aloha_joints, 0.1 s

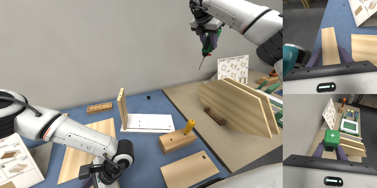R joints 115 41 -94 55 -129 108 -102, 581 -559 442, 12 -70 -70, -99 -17 0, 42. L joints 92 0 -125 113 -75 93 34, 221 167 59, -19 67 -71, 96 27 0, 68. Torso joints 388. Base. Camera 152 -26 567, 73 -23 -64, -30 -95 0
[1.609, 0.000, -2.188, 1.968, -1.315, 1.618, 0.586, 0.53, 2.007, 0.719, -1.644, 0.961, -2.258, 1.880, -1.774, 0.33, 0.388, 0.000, 0.000, 0.000]

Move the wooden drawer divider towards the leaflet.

[1.646, 0.135, -2.260, 2.095, -1.389, 1.584, 0.574, 0.45, 2.009, 0.720, -1.644, 0.964, -2.259, 1.883, -1.773, 0.25, 0.388, 0.000, 0.000, 0.000]
